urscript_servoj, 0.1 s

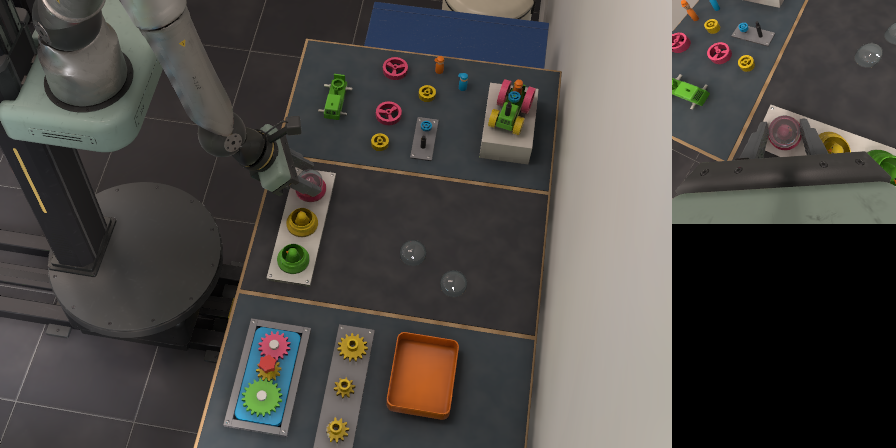R joints 35 30 6 132 -80 -28 -152, 482 -124 45, 55 27 -79, 43 -90 0, 45. Torso joints 495. Base. Camera 758 -1122 1514, -12 52 -84, 98 19 -2
servoj([0.6120, 0.5285, 0.1021, 2.3094, -1.3916, -0.4919, -2.6528])
rq_move(151)
set_torso([0.495])
set_base([0.000, 0.000, 0.0000])

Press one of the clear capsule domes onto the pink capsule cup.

servoj([0.6069, 0.5491, 0.0987, 2.3059, -1.3622, -0.4904, -2.6849])
rq_move(174)
set_base([0.000, 0.000, 0.0001])
